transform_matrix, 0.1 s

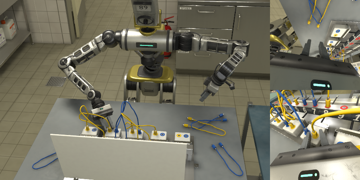R 506 -155 62, 73 52 -45, 58 -81 1, 28. L 379 319 204, -9 -47 -88, 98 -18 0, 28. Base. Camera 1820 221 1240, -81 -14 -57, -15 99 -4
right matrix: 0.359 0.585 0.727 0.506 0.266 -0.811 0.521 -0.155 0.895 0.006 -0.446 0.062; gripper: 0.028
left matrix: 0.163 0.983 -0.087 0.379 0.865 -0.184 -0.467 0.319 -0.475 0.001 -0.880 0.204; gripper: 0.028
base: 0.000 0.000 0.000

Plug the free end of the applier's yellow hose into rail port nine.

right matrix: 0.359 0.585 0.727 0.499 0.266 -0.811 0.521 -0.159 0.895 0.006 -0.446 0.067
